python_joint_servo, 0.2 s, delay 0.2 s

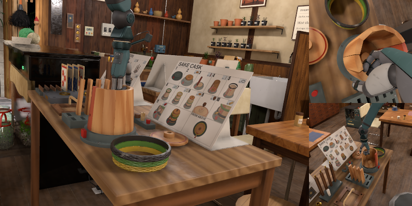R joints -32 61 92 27 162, 526 284 168, 39 46 -80, -51 -61 -60, 13, tips 16 46 122, 23 72 99, 5 75 105. Torso joints 890. Base. Camera 360 -691 323, 26 94 -20, 96 -25 9
arm.servo_j([-0.555, 1.070, 1.606, 0.466, 2.825])
arm.gripper.move(0.013)
arm.move_thumb(0.016, 0.046, 0.122)
arm.move_index(0.023, 0.072, 0.099)
arm.move_middle(0.005, 0.075, 0.105)
torso.move(0.890)
base.move(0.000, 0.000, 0.000)

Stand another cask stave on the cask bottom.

arm.servo_j([-0.581, 0.965, 1.643, 0.534, 2.581])
arm.move_index(0.023, 0.073, 0.099)
